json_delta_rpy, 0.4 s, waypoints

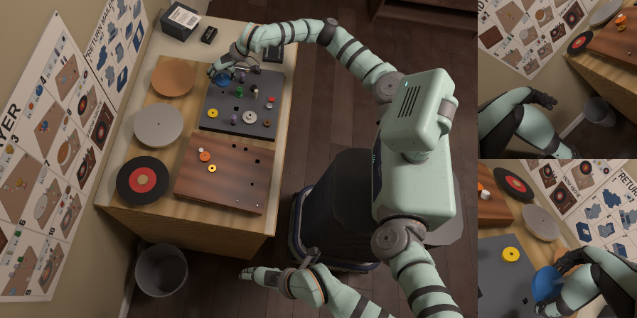R 648 -273 138, 1 0 -100, 96 27 1, 51, tips 13 6 105, 20 70 106, 5 70 106. L 430 358 192, 0 1 -100, -100 0 0, 81, tips 13 10 103, 18 -89 104, 3 -90 105. Base. Camera 521 422 1095, 2 -39 -92, -99 -16 4

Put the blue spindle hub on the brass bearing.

{"right": {"position": {"x": -7.6, "y": 142.9, "z": 9.3}, "rotation": {"roll": 0.0, "pitch": 0.1, "yaw": 0.0}, "grip": 0.45, "thumb": {"thumb_x": 0.1, "thumb_y": 6.9, "thumb_z": -0.1}, "index": {"index_x": -0.7, "index_y": -2.2, "index_z": -0.1}, "middle": {"middle_x": 0.0, "middle_y": -3.6, "middle_z": -0.8}}, "left": {"position": {"x": 0.2, "y": 0.5, "z": -0.3}}, "base": {"forward": 0.1, "left": 0.1, "turn_left": 0.0}}
